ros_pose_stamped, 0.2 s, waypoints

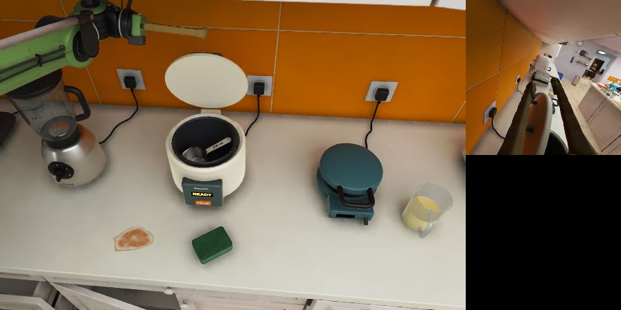R 522 793 1354, 99 2 -10, 7 -86 51, 34. Camera 685 28 1834, -7 63 -77, 99 10 -1
pose: {position: {x: 0.5225, y: 0.7934, z: 1.3541}, orientation: {x: 0.714, y: 0.203, z: 0.649, w: 0.169}}
gripper: {position: 0.0344}

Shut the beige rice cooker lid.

pose: {position: {x: 0.5236, y: 0.8230, z: 1.3325}, orientation: {x: 0.740, y: 0.179, z: 0.614, w: 0.207}}
